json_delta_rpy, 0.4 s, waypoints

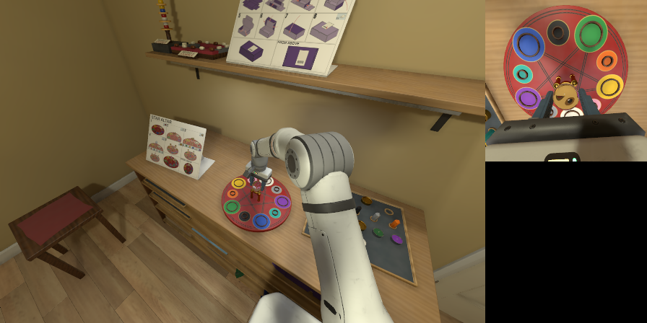R 495 442 112, 0 1 -100, -1 100 1, 49. Base. Camera -5 197 743, 63 42 -65, 55 -83 0

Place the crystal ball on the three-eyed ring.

{"arm": {"position": {"x": 0.2, "y": 0.1, "z": -1.6}, "grip": 0.39}, "base": {"forward": -0.1, "left": 0.0, "turn_left": 0.0}}
